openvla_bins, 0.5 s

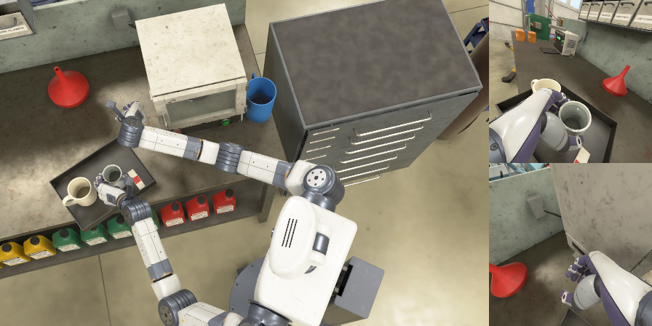R -416 -169 1779, -63 1 78, 57 -67 47, 26, tips 15 26 124, 21 68 125, 4 67 125, -13 68 122, -27 70 109. L -448 45 1776, -5 -51 86, 100 -2 4, 51, tips 15 -12 124, 22 -78 126, 4 -78 126, -12 -72 122, -28 -73 109. Base. Camera 1794, 3 -34 -94

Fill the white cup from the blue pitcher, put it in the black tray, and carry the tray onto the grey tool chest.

128 128 128 128 128 128 69 128 128 128 128 128 128 128 128 128 128 128 128 128 128 128 127 135 155 128 128 128 96 128 128 128 128 128 128 128 128 128 128 128 128 128 128 128 128 128 128
